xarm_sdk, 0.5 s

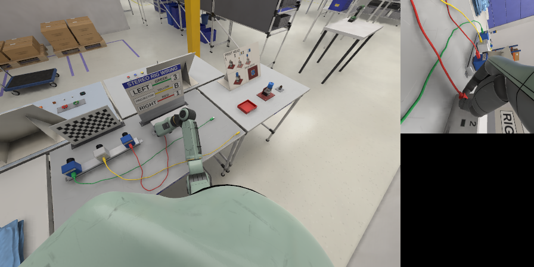R 382 526 56, 19 55 -81, -90 42 8, 2, tips 20 41 148, 22 70 151, 8 54 75, -14 52 67. Base. Head 34 54. Camera 90 39 748, 49 33 -81, 55 -83 0
arm.set_servo_cartesian([382.2, 526.2, 55.6, 174.5, 35.3, -118.3])
arm.set_gripper_position(12)
arm.move_thumb(20.0, 41.5, 148.4)
arm.move_index(21.6, 70.0, 150.6)
arm.move_middle(8.1, 54.3, 75.2)
arm.move_ring(-13.5, 52.2, 67.3)
base.move(0.0, 0.0, 0.0)
head.move(33.5, 54.0)

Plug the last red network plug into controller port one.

arm.set_servo_cartesian([384.1, 529.3, 55.2, 174.5, 35.5, -118.4])
arm.set_gripper_position(0)
arm.move_thumb(21.9, 64.0, 140.1)
arm.move_index(25.9, 46.0, 141.6)
arm.move_ring(-13.5, 51.8, 67.3)
